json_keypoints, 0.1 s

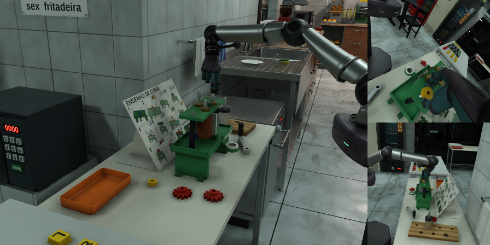R 553 -307 1022, 0 0 -100, 1 100 0, 27, tips 15 27 124, 24 68 125, 6 69 125, -10 42 56, -22 42 51. Base. Camera 592 1088 1380, 6 -94 -34, -100 -7 1
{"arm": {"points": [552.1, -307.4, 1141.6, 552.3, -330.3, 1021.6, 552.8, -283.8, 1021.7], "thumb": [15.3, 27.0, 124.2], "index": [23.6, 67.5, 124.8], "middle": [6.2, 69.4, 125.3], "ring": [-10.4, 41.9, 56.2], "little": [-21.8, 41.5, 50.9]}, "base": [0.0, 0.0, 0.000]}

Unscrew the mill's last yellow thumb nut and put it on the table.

{"arm": {"points": [545.2, -334.3, 1146.8, 542.8, -349.8, 1026.7, 548.4, -318.2, 1026.8], "thumb": [16.8, 50.0, 116.4], "index": [22.1, 57.7, 122.1], "middle": [6.0, 57.9, 121.1], "ring": [-10.6, 42.1, 55.9], "little": [-21.4, 41.7, 50.7]}, "base": [-0.1, 0.0, 0.000]}
